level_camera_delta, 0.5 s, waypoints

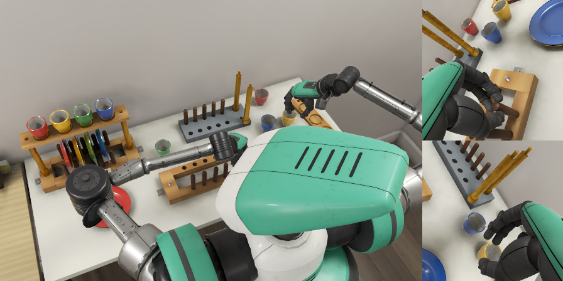R 290 960 847, 0 100 1, -80 0 60, 26, tips 15 26 124, 24 67 125, 6 67 125, -10 40 66, -22 39 59. L 94 1006 687, 1 100 -1, -37 -1 -93, 8, tips 15 -36 124, 24 -61 125, 6 -56 125, -10 -43 56, -22 -41 51. Base. Camera 1946, 1 80 60, 100 -2 0

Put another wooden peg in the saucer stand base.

R500500500500500500499t500500500i500500500m500500500r500500499l500500500 L461455550500493500518t500509500i500493500m500489500r500502506l501502505 B500500500
